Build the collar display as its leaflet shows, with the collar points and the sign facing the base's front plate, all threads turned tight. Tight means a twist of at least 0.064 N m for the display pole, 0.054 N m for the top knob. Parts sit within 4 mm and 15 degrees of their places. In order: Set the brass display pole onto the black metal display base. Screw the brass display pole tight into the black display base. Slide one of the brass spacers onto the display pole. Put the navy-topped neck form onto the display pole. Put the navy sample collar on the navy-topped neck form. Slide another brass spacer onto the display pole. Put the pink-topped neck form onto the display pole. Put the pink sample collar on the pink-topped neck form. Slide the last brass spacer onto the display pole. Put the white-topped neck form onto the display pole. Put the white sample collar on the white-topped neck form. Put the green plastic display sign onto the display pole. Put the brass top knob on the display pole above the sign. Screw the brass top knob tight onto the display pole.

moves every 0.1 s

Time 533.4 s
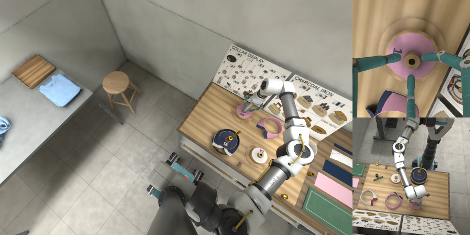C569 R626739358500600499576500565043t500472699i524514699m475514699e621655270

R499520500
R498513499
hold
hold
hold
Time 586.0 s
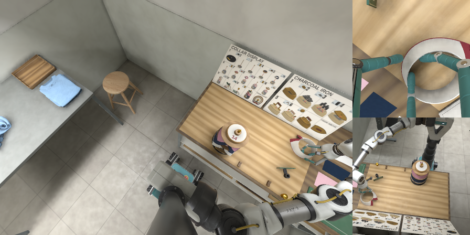C568 R711746280500600500537500593034t500477700i520512700m480512700e639655227

Rt500506500i496497500
Rt500506500i496497500m505497500
Rt500506500i495498500m505497500
Rt500506500i495498500m505497500
Rt500506500i495498500m505497500
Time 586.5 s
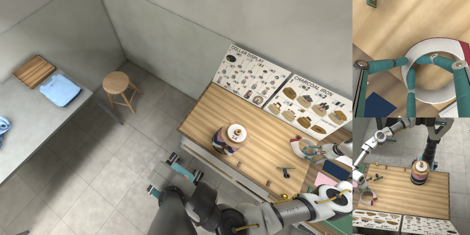C568 R711746280500600500537500593016t500487700i514508700m488507700e639655227

Rt500506500i496497500m505497500
Rt500501500i496497500m505497500
Ri495496499m506496499
Ri495496499m506496499
Rt500501499i495496500m505496499
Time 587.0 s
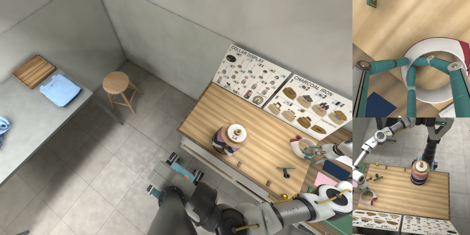C568 R711746280500600500537500593006t500488701i507505700m494504700e639655227

Ri496497500
Rt500504499i499499499
Rt500509497i493495496m509494496
Rt500514495i487492493m515491492
Rt500516494i483489492m519488491
hold
